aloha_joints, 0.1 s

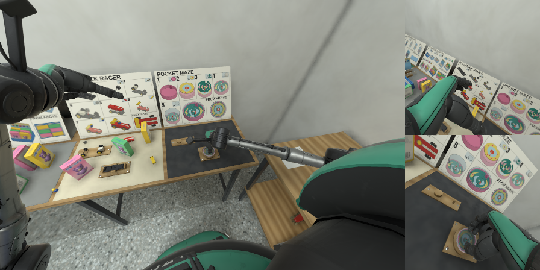R joints 28 52 -51 113 15 -72 73, 467 -227 804, 1 0 -100, 95 -31 1, 25, tips 15 27 124, 24 67 125, 6 67 125, -10 41 66, -21 39 59. L joints 38 15 -23 134 6 -99 88, 498 78 1162, 52 -59 -62, -78 -62 -6, 96, tips 15 12 123, 21 -106 124, 4 -106 125, -13 -107 122, -28 -104 102. Torso joints 293. Camera 109 -31 1347, 61 -27 -74, -38 -93 3
[0.657, 0.270, -0.405, 2.346, 0.109, -1.732, 1.529, 1.00, 0.015, 0.012, 0.123, 0.021, -0.106, 0.124, 0.004, -0.106, 0.125, -0.013, -0.107, 0.122, -0.028, -0.104, 0.102, 0.490, 0.909, -0.894, 1.965, 0.253, -1.264, 1.277, 0.26, 0.015, 0.027, 0.124, 0.024, 0.067, 0.125, 0.006, 0.067, 0.125, -0.010, 0.041, 0.066, -0.021, 0.039, 0.059, 0.293]

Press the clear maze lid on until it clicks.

[0.657, 0.270, -0.405, 2.346, 0.109, -1.732, 1.529, 1.00, 0.015, 0.012, 0.123, 0.021, -0.106, 0.124, 0.004, -0.106, 0.125, -0.013, -0.107, 0.122, -0.028, -0.104, 0.102, 0.489, 0.909, -0.895, 1.966, 0.252, -1.263, 1.279, 0.29, 0.015, 0.025, 0.124, 0.023, 0.067, 0.125, 0.006, 0.068, 0.125, -0.010, 0.041, 0.066, -0.021, 0.040, 0.059, 0.293]
